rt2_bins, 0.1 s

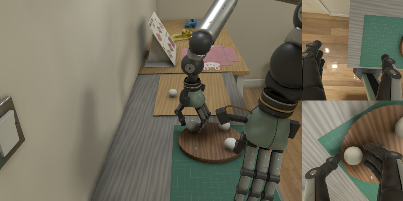R 579 -106 49, 1 1 -100, -92 40 -1, 50, tips 0 -34 145, 23 32 147, 0 33 147, -23 33 146. L 485 346 221, 26 -1 -97, 0 -100 1, 126, tips 0 76 145, 23 -74 147, 0 -74 147, -23 -74 147. Base. Camera 599 802 617, 12 -88 -45, -99 -10 -7

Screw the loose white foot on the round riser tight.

0 128 127 129 128 128 171 155 128 128 128 128 128 128 128 128 128 128 128 128 128 128 128 128 128 128 0 128 128 128 128 128 128 128 128 128 128 128 128 128 128 128
